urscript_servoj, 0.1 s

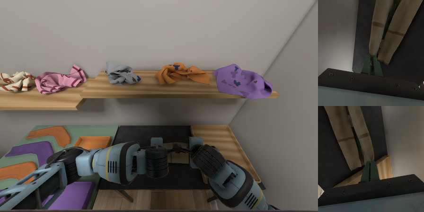R joints 33 24 -40 134 0 -100 -43, 421 -148 120, 61 0 -79, 79 -2 61, 1. L joints 70 15 -83 118 14 -105 -4, 423 11 113, 61 2 -79, -79 0 -61, 6. Torso joints 458. Base. Head 0 42. Camera 166 0 621, 74 0 -67, 0 -100 0
servoj([0.5730, 0.4136, -0.7016, 2.3324, 0.0019, -1.7389, -0.7539]) # right
rq_move(252) # right
servoj([1.2249, 0.2685, -1.4462, 2.0534, 0.2471, -1.8258, -0.0687]) # left
rq_move(241) # left
set_torso([0.458])
set_base([0.000, 0.000, 0.0000])
set_head([0.0009, 0.7329])

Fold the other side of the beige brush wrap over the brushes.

servoj([0.5495, 0.4254, -0.7166, 2.3592, -0.0293, -1.7298, -0.7418]) # right
rq_move(248) # right
servoj([1.2186, 0.2676, -1.4634, 2.0759, 0.2197, -1.8438, -0.0538]) # left
rq_move(242) # left
